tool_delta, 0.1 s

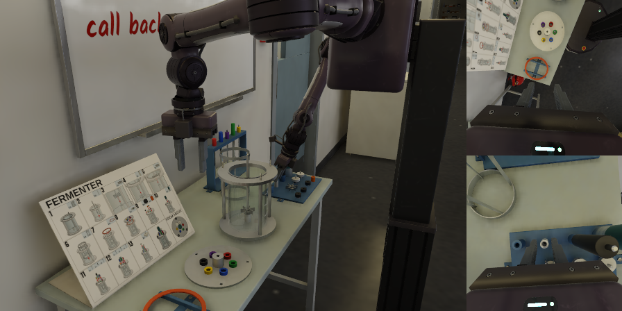R 177 638 1466, -32 93 17, 48 0 88, 29. L -97 308 781, 0 100 0, 97 0 -25, 40. Base. Camera 691, -1 34 94, 100 2 0

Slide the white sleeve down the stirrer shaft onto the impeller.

R500500500500500500474 L500500500 B500500500
